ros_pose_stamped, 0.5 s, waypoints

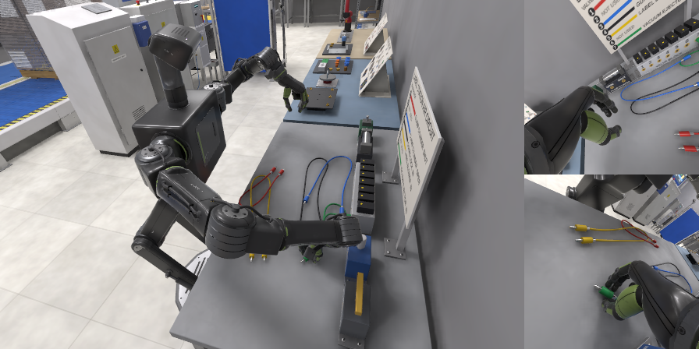R 455 -215 15, -1 0 -100, -71 70 0, 24, tips 15 27 124, 24 66 125, 6 66 125, -10 40 66, -21 39 60. L 352 308 254, 0 -1 -100, -100 -6 0, 24, tips 15 -28 124, 24 -66 126, 6 -67 125, -10 -40 66, -22 -39 60. Base. Camera 471 -752 749, -20 76 -61, 98 20 -8
right_pose: {position: {x: 0.4554, y: -0.2152, z: 0.0145}, orientation: {x: 0.385, y: -0.923, z: 0.001, w: 0.004}}
right_gripper: {position: 0.0238}
right_thumb: {thumb_x: 0.0152, thumb_y: 0.0271, thumb_z: 0.1241}
right_index: {index_x: 0.0243, index_y: 0.0658, index_z: 0.1252}
right_middle: {middle_x: 0.0061, middle_y: 0.0660, middle_z: 0.1252}
right_ring: {ring_x: -0.0098, ring_y: 0.0399, ring_z: 0.0658}
right_little: {little_x: -0.0215, little_y: 0.0389, little_z: 0.0595}
left_pose: {position: {x: 0.3516, y: 0.3083, z: 0.2539}, orientation: {x: 0.728, y: -0.685, z: 0.003, w: 0.002}}
left_gripper: {position: 0.0240}
left_thumb: {thumb_x: 0.0150, thumb_y: -0.0276, thumb_z: 0.1243}
left_index: {index_x: 0.0236, index_y: -0.0665, index_z: 0.1256}
left_middle: {middle_x: 0.0058, middle_y: -0.0667, middle_z: 0.1252}
left_ring: {ring_x: -0.0097, ring_y: -0.0401, ring_z: 0.0663}
left_little: {little_x: -0.0215, little_y: -0.0391, little_z: 0.0597}
base: {forward: 0.0000, left: 0.0000, turn_left: 0.000}

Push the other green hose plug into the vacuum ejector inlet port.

right_pose: {position: {x: 0.4536, y: -0.2146, z: 0.0132}, orientation: {x: 0.393, y: -0.919, z: 0.002, w: 0.004}}
right_gripper: {position: 0.0002}
right_thumb: {thumb_x: 0.0153, thumb_y: 0.0348, thumb_z: 0.1248}
right_index: {index_x: 0.0238, index_y: 0.0585, index_z: 0.1253}
right_middle: {middle_x: 0.0061, middle_y: 0.0594, middle_z: 0.1252}
right_ring: {ring_x: -0.0098, ring_y: 0.0400, ring_z: 0.0658}
right_little: {little_x: -0.0213, little_y: 0.0389, little_z: 0.0596}
left_pose: {position: {x: 0.3521, y: 0.3084, z: 0.2537}, orientation: {x: 0.726, y: -0.688, z: 0.002, w: 0.002}}
left_thumb: {thumb_x: 0.0151, thumb_y: -0.0273, thumb_z: 0.1244}
left_index: {index_x: 0.0229, index_y: -0.0662, index_z: 0.1253}
left_middle: {middle_x: 0.0058, middle_y: -0.0668, middle_z: 0.1253}
left_ring: {ring_x: -0.0097, ring_y: -0.0401, ring_z: 0.0664}
left_little: {little_x: -0.0205, little_y: -0.0391, little_z: 0.0597}
base: {forward: -0.0002, left: 0.0005, turn_left: 0.000}
